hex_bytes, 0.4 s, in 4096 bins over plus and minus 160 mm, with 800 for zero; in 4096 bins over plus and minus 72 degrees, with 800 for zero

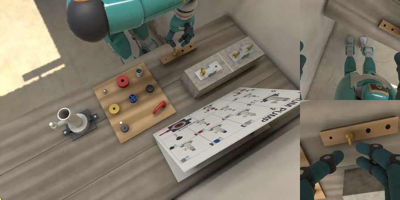R 103 604 473, 0 100 0, 93 0 37, 17, tips 0 -18 146, 12 16 147, -12 16 146. L 272 391 652, 0 100 0, -61 0 -80, 126, tips 0 75 145, 12 -74 147, -12 -74 147. Camera 1568, -1 93 36, 100 1 0

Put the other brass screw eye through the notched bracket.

83C7F58CF7FD7FC729DD3800800800800800800800800800800800800800800800000800800800800800800800800800
